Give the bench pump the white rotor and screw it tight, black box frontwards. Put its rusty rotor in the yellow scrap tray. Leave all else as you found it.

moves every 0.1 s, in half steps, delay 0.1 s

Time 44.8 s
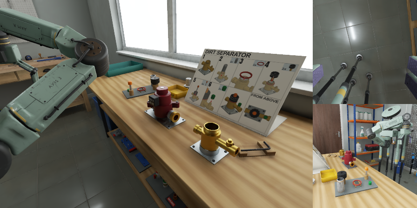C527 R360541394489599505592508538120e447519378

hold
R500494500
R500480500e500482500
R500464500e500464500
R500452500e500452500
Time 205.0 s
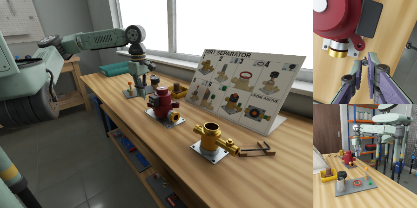C527 R481567415500600500449500414009e393511426

R514510495500468500500
R504504498
hold
hold
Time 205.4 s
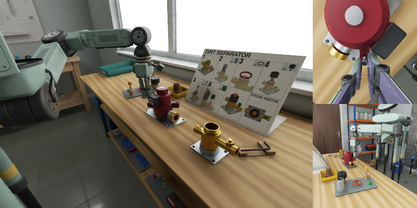C527 R484568414499600500467500406009e395510426

hold
R500508500
R500514500498500498500
R500518500
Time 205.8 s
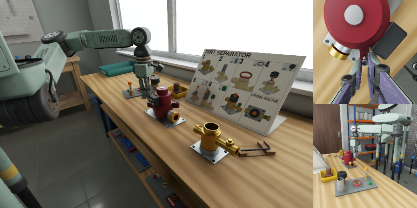C527 R484570414500600500467500406009e394511426

R498518500
R500516500
R500512500
R500506500
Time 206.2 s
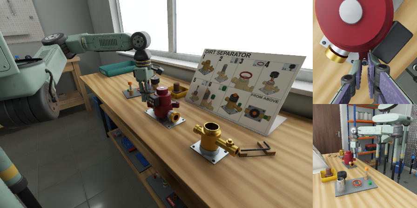C527 R484573414500600500467500406009e394512427

hold
hold
R502502502500550500500
R504502504500600500500
R504502504500624500500
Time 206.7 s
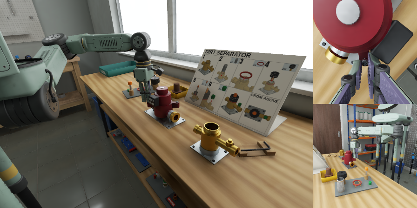C527 R484573414501600500447500415009e394516428

R506502504500626500500
R506502502500628500500
R506502500500628500500
R506502498500626500500
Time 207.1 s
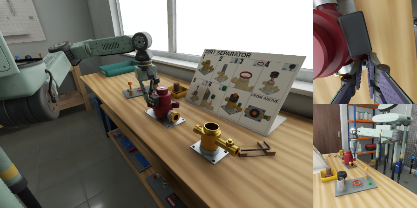C527 R485573415500600499401500488009e397523430

R506502498500626500500
R506502496500628500500e508504502
R504502496500620500505e506486498
R502502496500576500500
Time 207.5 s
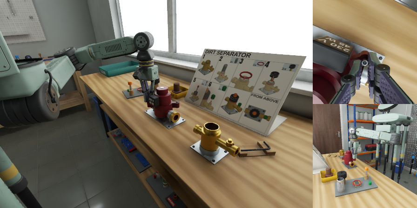C527 R487573415500600500428500570009e399525431

R500502498500532500500
R500500500
R500500500500492500500
R498500502500448500500
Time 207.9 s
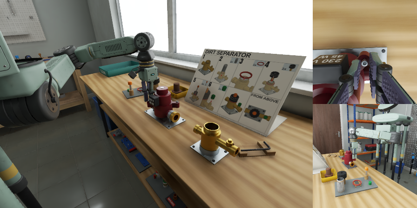C527 R487573414500600500447500585014e399525431

R496500504500404500500
R494498504500378500500
R494498504500374500500
R494500502500374500500
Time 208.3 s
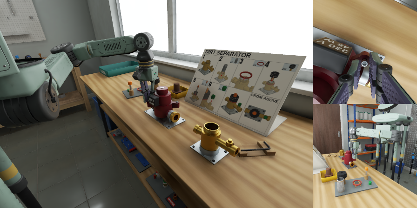C527 R486573415500600500406500534014e396519429

R494500500500372500500
R494500498500372500500
R494500496500372500500
R494500496500374500500e493472490
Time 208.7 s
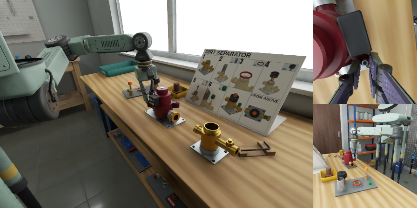C527 R485573415500600500415500447014e395511427

R496498496500384500493e496494498
R498500498500422500500
R498500500500468500500
R500500500500494500500
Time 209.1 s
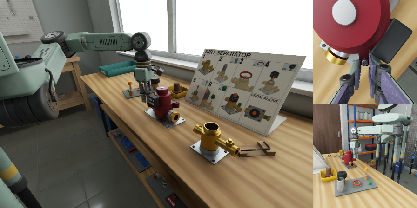C527 R484573414500600500466500406010e394510426

hold
hold
R500500500500510500500
R502500502500550500500
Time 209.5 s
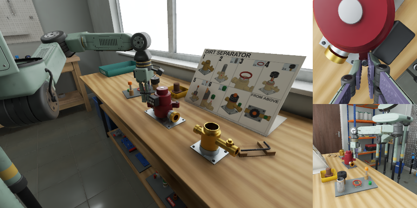C527 R484573414500600500466500406009e394510426

R504500504500594500500
R504500504500620500500
R506500504500624500500
R506500502500628500500
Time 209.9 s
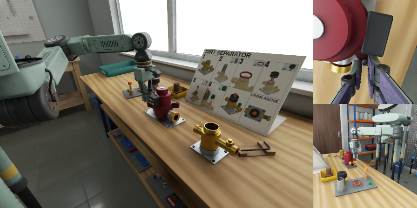C527 R485573415500600500416500446009e395517429

R506500500500626500500
R506500498500624500500
R506500498500628500500
R504500496500626500500
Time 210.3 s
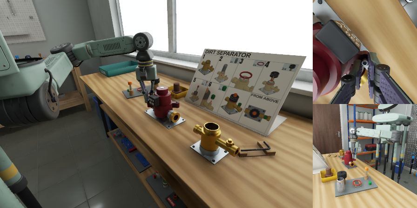C527 R486573415500600500405500532009e398524431

R504500496500616500505e506500500
R502500496500578500500e502480496
R500500498500530500500
hold
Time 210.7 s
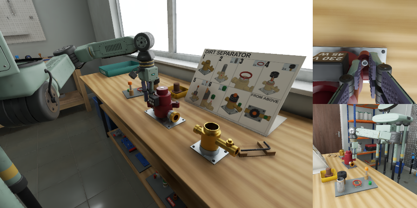C527 R487573414500600500446500584014e399523430

R500500500500492500500
R498500502500450500500
R496500504500404500500
R494500506500378500500
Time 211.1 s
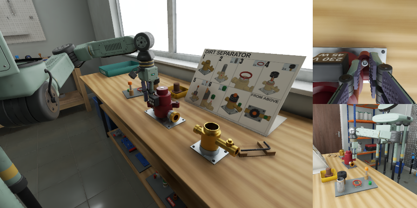C527 R486573414500600500429500571014e398521430

R494500504500374500500
R494500502500376500500
R494500500500374498500
R494498498500372500500
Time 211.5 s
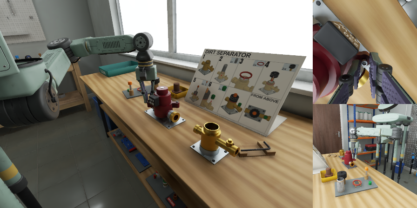C527 R485573415500600500401500490014e395514428

R494500496500374500500
R496500496500376500500e494488496
R494500496500380500493
R496500498500422500500
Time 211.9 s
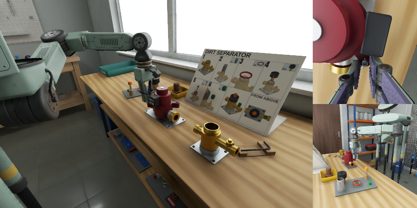C527 R484573414500600500445500416014e394509426

hold
hold
hold
hold
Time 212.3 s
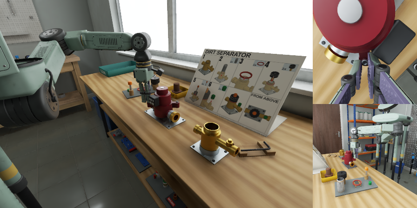C527 R484573414500600500466500406009e394508425

R502500500500508500500
R502500502500548500500
R504500504500594498500
R506500504498620500500
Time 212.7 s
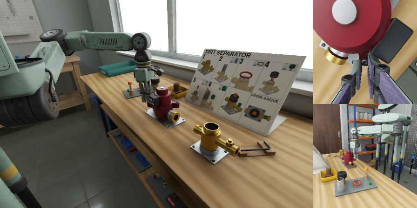C527 R484573414500600500447500415009e394511427

R506500504498628500500
R508500502500626500500
R506500500500628498500
R506498498500626500500
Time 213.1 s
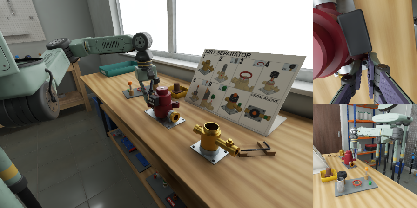C527 R485574415500600500401500488009e396520429

R506498496500628500500
R504498494500624500500
R504498494500618500506
R500498496500576500500
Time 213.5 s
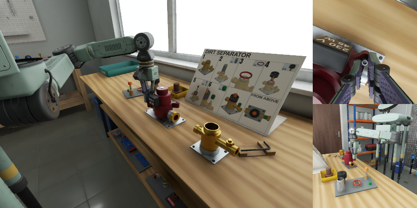C527 R487574415500600500428500569009e399526431

R500500498500532500500
hold
R500500500500492500500
R498500502500450500500
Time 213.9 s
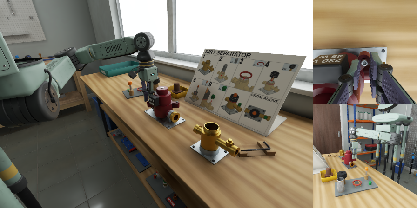C527 R487573414500600500446500584015e399527431

R496500504500404500500
R496500504500380500500
R494500504500374500500
R494500502500374500500
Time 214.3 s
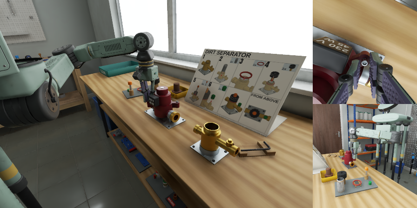C527 R486573415500600500406500534015e397522430

R492500500500372500500
R492500498500374500500
R494500498500376500500
R496498496500376498500
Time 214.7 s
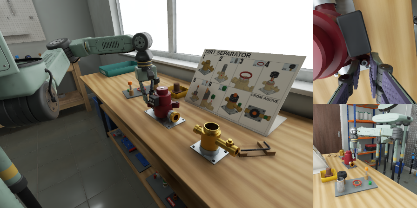C527 R484573415500600500415500447015e395514428

R496500494500384498500
R496500498500424500500
hold
R500500500
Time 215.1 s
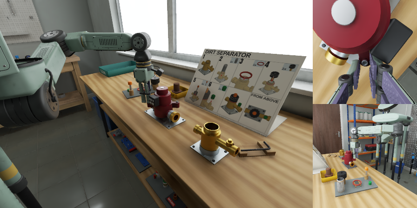C527 R484573414500600500466500406015e394509426

R500500500500500500500
hold
R500500500500500500493
hold
hold
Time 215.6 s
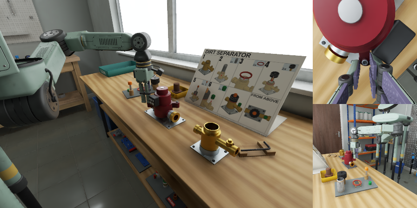C527 R484573414500600500467500406013e394509426

hold
hold
hold
R500500500500508500497
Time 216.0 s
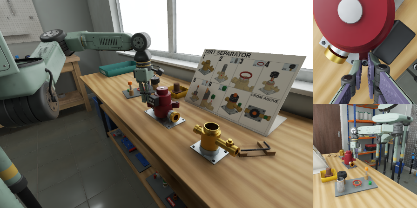C527 R484573414500600500467500406009e394509426

R502500502500550500500
R504500504500594500500
R506500504500620500500
R506500504500626500500
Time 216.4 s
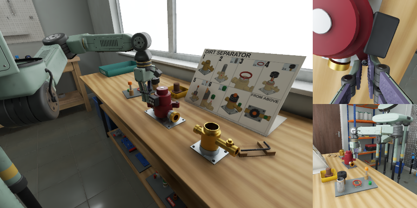C527 R484573415500600500422500438009e395514428

R506500502498626500500
R506500500498626500500
R506500498500624500500
R506500496500628500500
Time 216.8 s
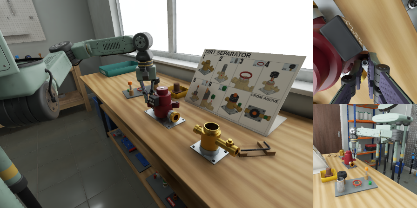C527 R486574415500600500402500522009e397522430

R504500496500626500500
R504500494500618500506
R502498496500576500500
R500498498500530500500
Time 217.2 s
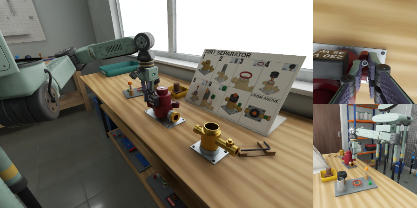C527 R487573414500600500444500583015e399527431

hold
R500502500500492500500
R498502502500450500500
R496500504500404500500
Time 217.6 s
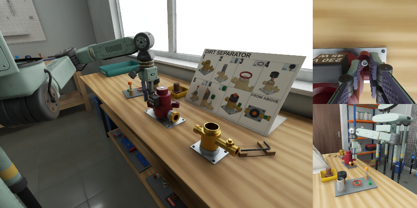C527 R487574414500600500436500577015e399527431

R494498504500380500500
R494500504500376500500
R494500502500376500500
R494500500500374500500
